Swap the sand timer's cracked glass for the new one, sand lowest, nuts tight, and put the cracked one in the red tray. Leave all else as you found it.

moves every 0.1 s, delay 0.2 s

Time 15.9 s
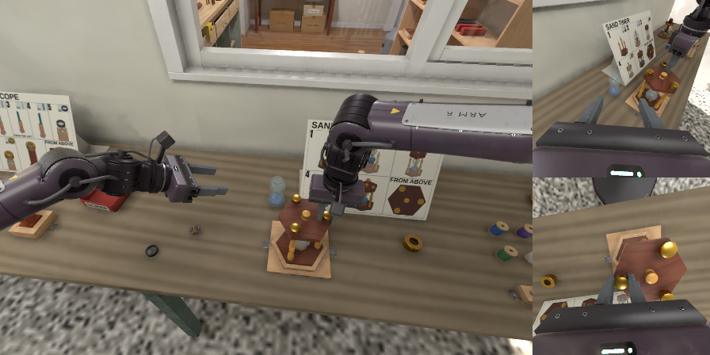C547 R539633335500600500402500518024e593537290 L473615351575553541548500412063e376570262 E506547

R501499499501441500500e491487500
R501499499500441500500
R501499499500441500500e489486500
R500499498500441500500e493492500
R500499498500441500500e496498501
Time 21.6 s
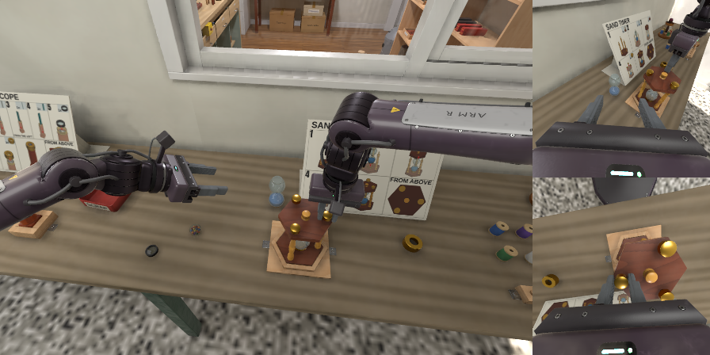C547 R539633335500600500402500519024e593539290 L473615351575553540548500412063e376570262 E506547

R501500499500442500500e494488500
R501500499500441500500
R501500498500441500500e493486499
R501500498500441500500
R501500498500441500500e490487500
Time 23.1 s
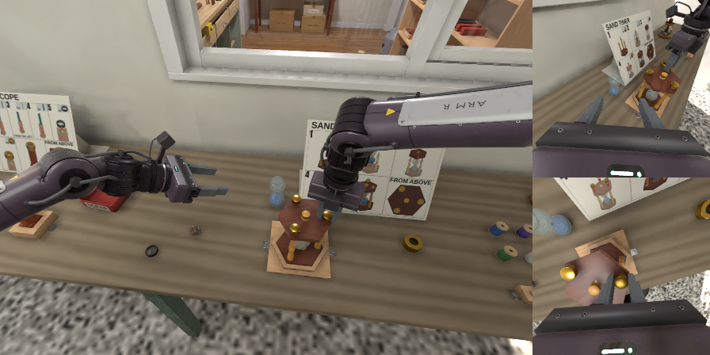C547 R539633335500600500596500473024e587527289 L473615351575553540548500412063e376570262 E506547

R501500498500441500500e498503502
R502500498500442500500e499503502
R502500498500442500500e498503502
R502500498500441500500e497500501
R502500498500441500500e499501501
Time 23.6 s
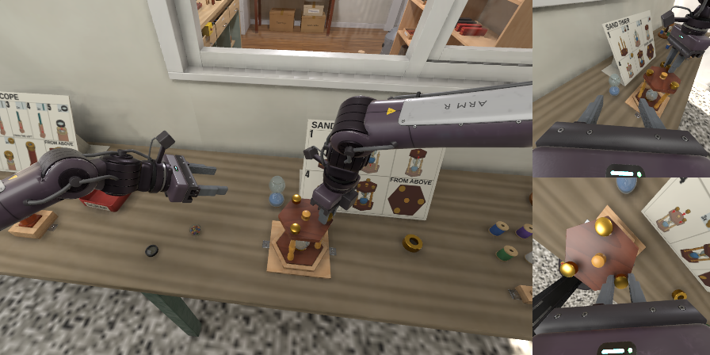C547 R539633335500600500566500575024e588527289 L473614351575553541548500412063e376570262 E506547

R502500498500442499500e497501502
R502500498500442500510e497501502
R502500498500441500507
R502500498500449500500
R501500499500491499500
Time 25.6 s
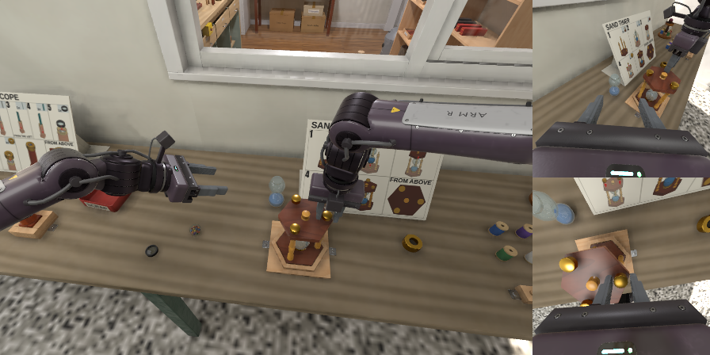C547 R539633335500600500594500467031e593538290 L473615351575553541548500412063e376570262 E506547

R501499499500558500500e498500501
R501500499500558500500e499501501
R501500498500559500500e498500501
R501499498500559500500e498500501
R501499499500558500500e498500501
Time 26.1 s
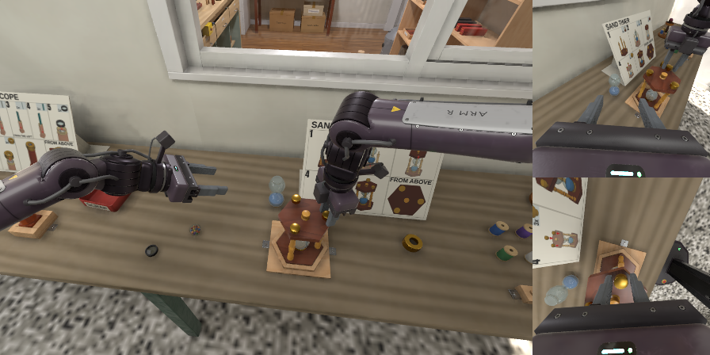C547 R539633335500600500500500400031e593538290 L473614351575553541548500412063e376570262 E506547

R501499499500559500500
R501500499500559500500e499501501
R501500498500559500483
R500499498500559500500e501506501
R501500499500555500500e498500501
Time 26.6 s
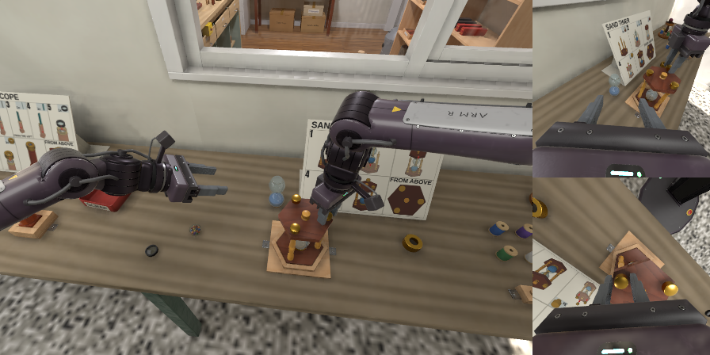C547 R539633335500600500410500456031e593539290 L473614351575553541548500412063e376570262 E506547

R501499499500534500500
R501499499
hold
hold
hold
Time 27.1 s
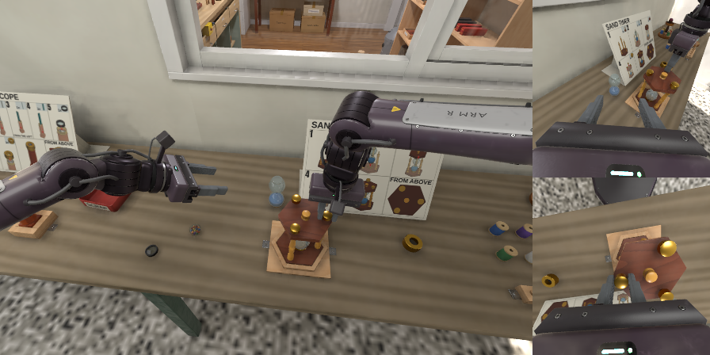C547 R539632335500600500402500519024e593539290 L473614351575553540548500412063e376570262 E506547

hold
R501500498500476500500
R501500498500451500500e495489500
R501500498500442500500
R501500498500441500500e492486500
R501500498500441500500
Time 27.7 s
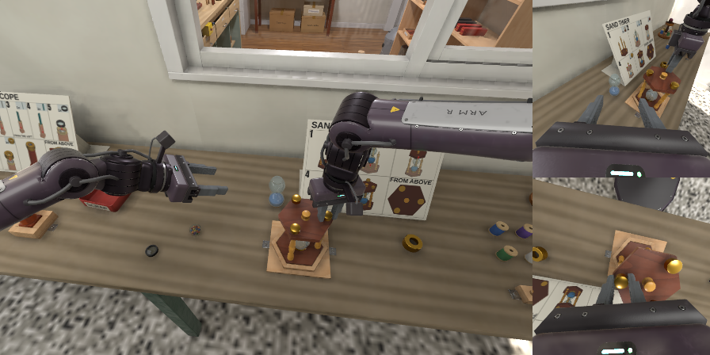C547 R539633335500600500404500471024e592537290 L473614351575553541548500412063e376570262 E506547

R501500498500441500500
R501500498500441500500e490487500
R501500498500441500500
R501500498500441500500e495495500
R501500498500441500500e498503502
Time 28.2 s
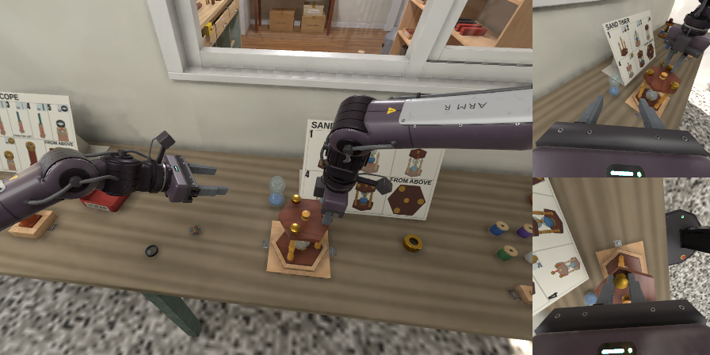C547 R539633335500600500484500401024e589529289 L473615351575553540548500412063e376570262 E506547

R501500498500442500500
R501500498500442500500e497501502
R501500498500441500500
R501500498500441500500e499502501
R501500498500441500500e500504502
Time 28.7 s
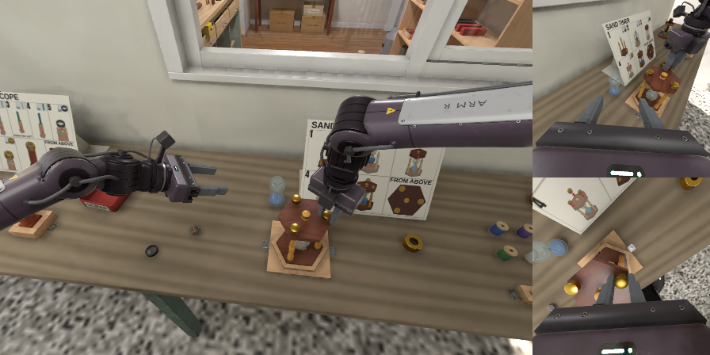C547 R539632335500600500582500443024e587527289 L473615351575553540548500412063e376570262 E506547

R501500498500441500500e499503502
R501500498500441500500e499503502
R501500498500441500500e498503502
R501500498500441500500e498501501
R501500498500442500500e498501501
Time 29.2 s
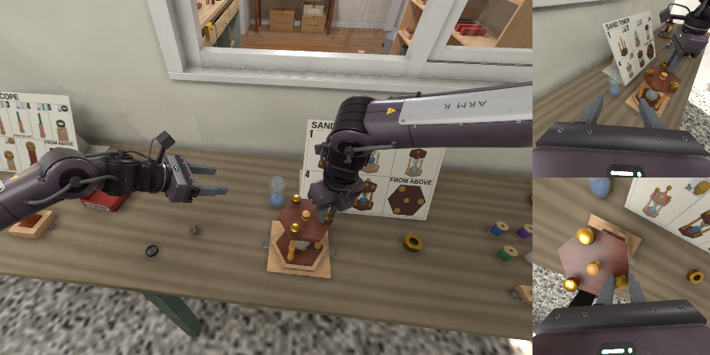C547 R539632335500600500587500549024e588527289 L473615351575553540548500412063e376570262 E506547

R501500498500442500500e496500502
R502500498500441500500e498502502
R502500498500441500500e499501501
R502500498500441500510e498501501
R501500498500441500508
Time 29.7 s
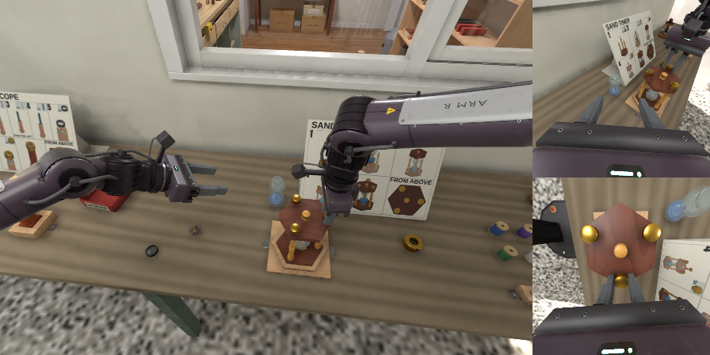C547 R539632335500600500494500600024e587527289 L473614351575553541548500412063e376570262 E506547

R501500498500449500500
R501500498500491500500
R501499499500535500500
R501499500500555500500
R501499500500559500500
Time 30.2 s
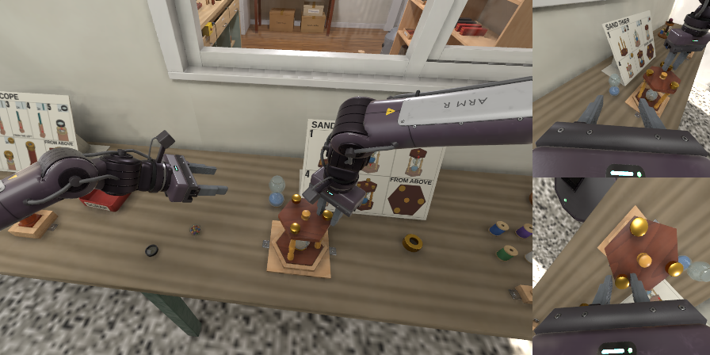C547 R539632335500600500438500579032e586525289 L473614351575553540548500412063e376570262 E506547

R501499499500559500500
R501499499501559500500
R501500498501559500500
R501500498500559500500
R501499499500559500500e501511503
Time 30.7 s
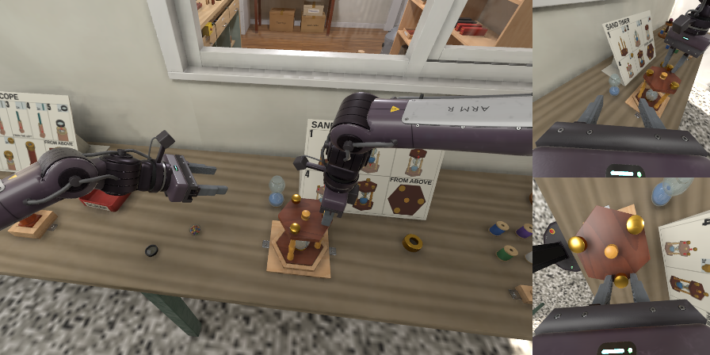C547 R539632335500600500543500590032e591533290 L473614351575553541548500412063e376570262 E506547

R500499499500558500500e498507503
R500500499500558500500e497502502
R501500499500559500500e498500501
R501499499500559500500e499501501
R501499498500559500500e499502501
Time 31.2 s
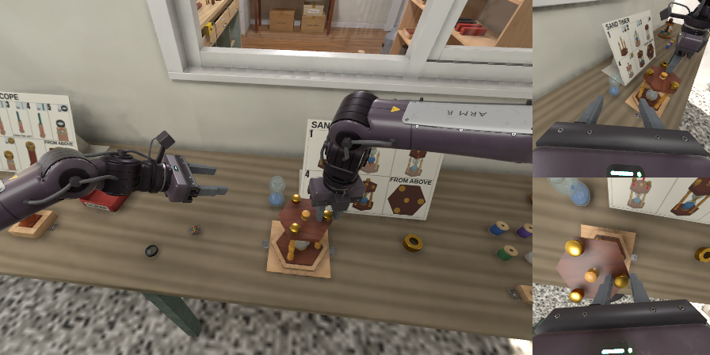C547 R539632335500600500600500500032e593538290 L473614351575553540548500412063e376570262 E506547

R501499498500559500500e498499501
R501499499501559500500e498500501
R501500499501558500500e498500501
R501500498500559500500e498500501
R501499499500559500500e497501502
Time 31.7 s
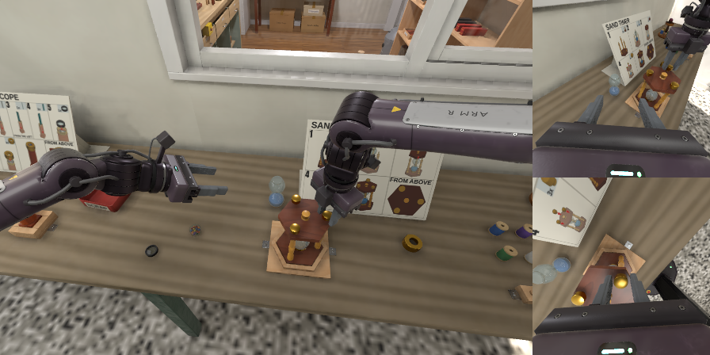C547 R539632335500600500543500410032e593538290 L473615351575553540548500412063e376570262 E506547

R501499499500559500500e497502502
R501500499500559501500e498500501
R501499499500558501500
R501499498500558500500e499501501
R501500498500559500483e497501502
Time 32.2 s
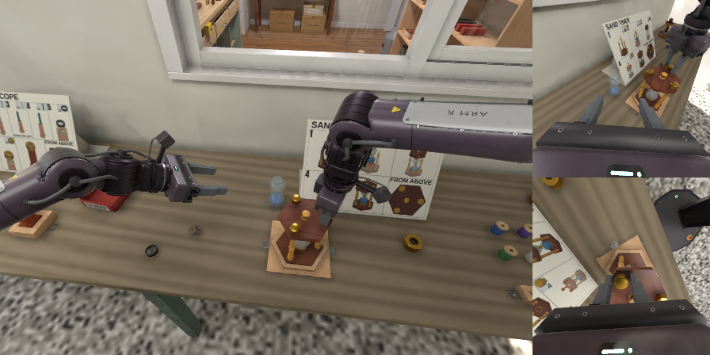C547 R539632335500600500430500429032e593538290 L473614351575553541548500412063e376570262 E506547

R500499499500559500500
R501500499500555500500e499502501
R502500499500534500500
hold
R501499498500502500500
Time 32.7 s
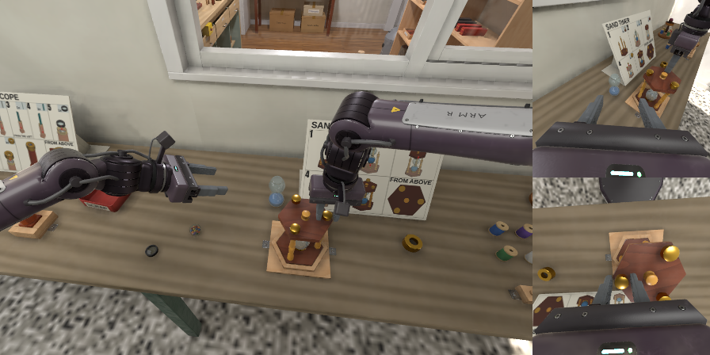C547 R539632335500600500401500515029e593539290 L473615351575553540548500412063e376570262 E506547

hold
hold
hold
R501499498500475501500e497494500
R501499498500450501500
R501499498500442500500e493487500
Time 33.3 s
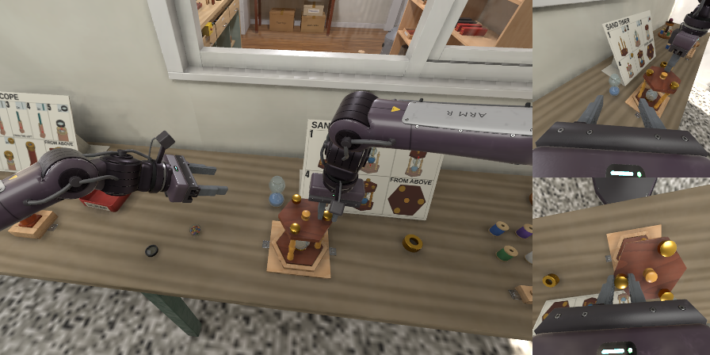C547 R539632335500600500400500504024e593537290 L473614351575553540548500412063e376570262 E506547

R501499498500441500500
R501499498500441500500
R501499498500441500500e491487500
R501499498500441500500
R501499498500441500500
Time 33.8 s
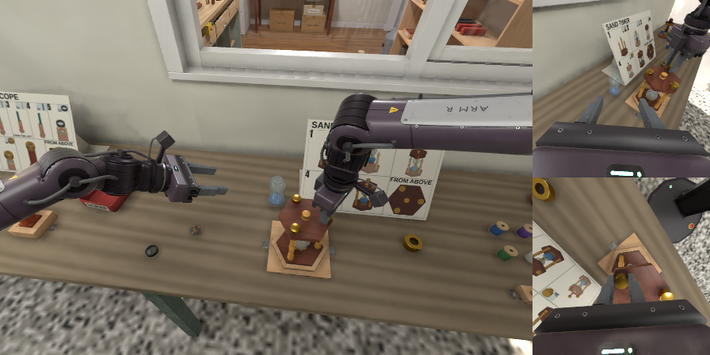C547 R539632335500600500443500418024e591532289 L473614351575553540548500412063e376570262 E506547

R501499498500441500500e494493500
R501499498500442500500e497499501
R501499498500442500500
R501499498500441500500e498502502
R501499498500441500500
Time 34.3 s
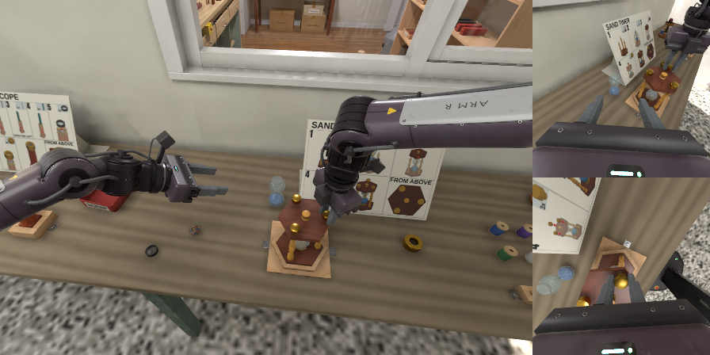C547 R539632335500600500549500413024e588527289 L473615351575553540548500412063e376570262 E506547

R501499498500441500500e497502502
R501499498500441499500e498503502
R501499498500441500500e498502502
R501499498500441500500e498502502
R501499498500441499500e497501502
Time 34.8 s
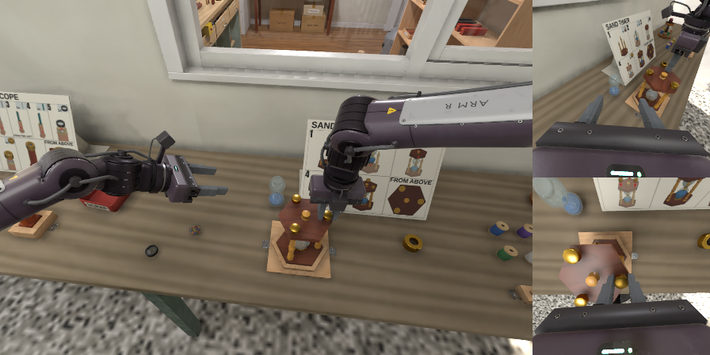C547 R539632335500600500600500506024e588527289 L473615351575553540548500412063e376570262 E506547

R501499498500441499500e496501502
R502499498500441500500e498501501
R502499498500441500500e497499501
R501499498500441500500e497501502
R501499498500441500500e498503502
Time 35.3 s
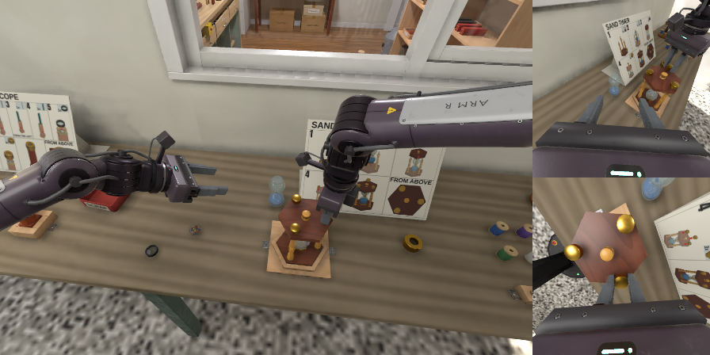C547 R539632335500600500538500593024e588527289 L473615351575553540548500412063e376570262 E506547

R501499498500442500510e498501501
R501499498500442500508
R501499498500449500500
R501499498500490500500
R501499498500535500500
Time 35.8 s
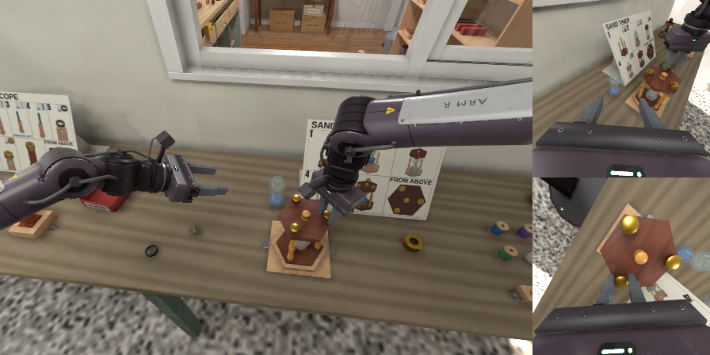C547 R539632335500600500434500575024e586525289 L473614351575553540548500412063e376570262 E506547

R502500499500556500500
R502500500500559500500
R501500500500559500500
R500499499501559500500
R500499498501559500500
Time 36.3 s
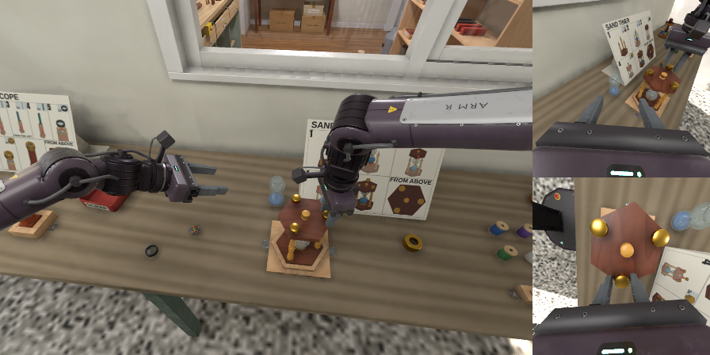C547 R539632335500600499500501600032e589530289 L473614351574553540548500412063e376570262 E506547

R501499498500559500500e503512502
R501500499500559500500
R501500499500559500500e500506502
R501500499500558500500e500502501
R501499499500558500500e499502501
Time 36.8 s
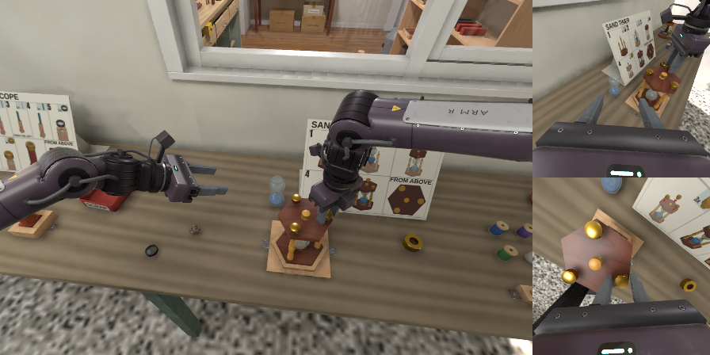C547 R539632335500600500590500543032e592537290 L473614351575553540548500412063e376570262 E506547

R501499498500559500500e498501501
R501499499500559500500e499501501
R501499499500559500500e498499501
R501500499500559500500e499501501
R500499499500559500500e498500501
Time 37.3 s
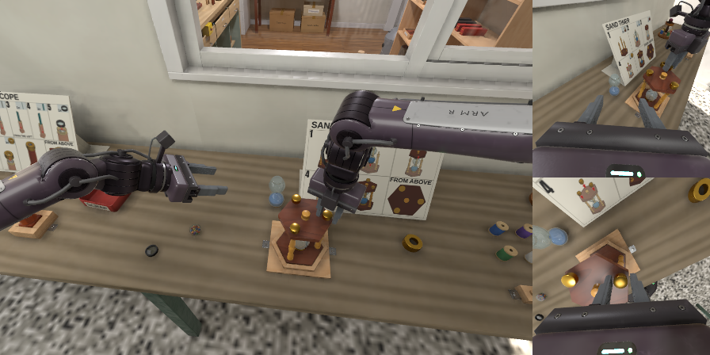C547 R539632335500600500570500429032e593537290 L473614351575553541548500412063e376570262 E506547

R501499499500559500500e498500501
R501499498500558500500e498500501
R501500498500559500483e497501502
R501500499500559500500e497501502
R501500499500551500500
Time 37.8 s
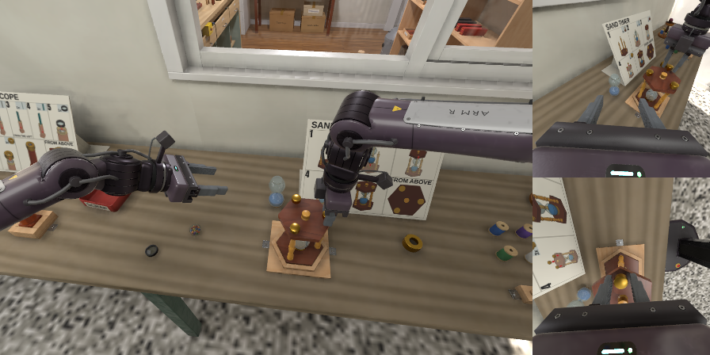C547 R539632335500600500477500403032e593537290 L473614351575553540548500412063e376570262 E506547

R501499498500509500500e497499501
R501499498500464500500
R501499498500445500500
R501499498500442500500
R501499498500441500500
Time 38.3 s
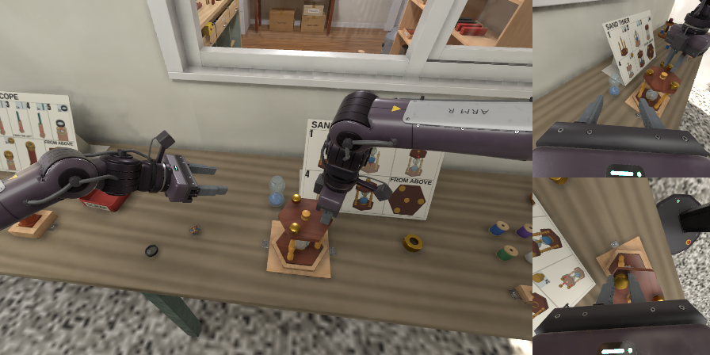C547 R539632335500600500462500407024e592536290 L473614351575553540548500412063e376570262 E506547

R501499498500441500500
R501499498500441500500
R501499498500441500500e490486500
R501499498500441500500
R501499498500441500500e494493500
